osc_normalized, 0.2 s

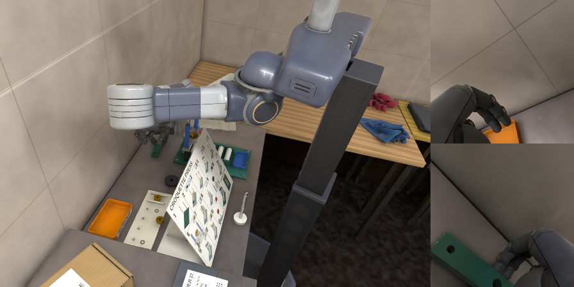R 596 -23 825, 2 -12 -99, 91 41 -3, 25, tips 16 25 124, 24 65 126, 6 65 125, -9 40 61, -21 39 55. L 423 217 1079, -1 0 -100, -87 -50 0, 32, tips 15 -23 124, 23 -70 125, 6 -70 125, -10 -40 66, -21 -39 59. Base. Camera -123 825 1744, 34 -69 -63, -85 -52 10

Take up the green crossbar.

[-0.002, -0.001, 0.048, 0.000, 0.000, 0.000, 0.78, 0.000, 0.000, 0.000, 0.000, 0.000, 0.000, 0.000, 0.000, 0.000, 0.000, 0.000, -0.006, -0.003, -0.001, -0.008, 0.000, 0.000, 0.000, 0.000, 0.000, 0.000, 0.33, 0.000, 0.000, 0.000, 0.000, 0.000, 0.000, 0.000, 0.000, 0.000, 0.000, 0.000, 0.000, 0.000, 0.000, 0.000, 0.000, 0.000, 0.000]
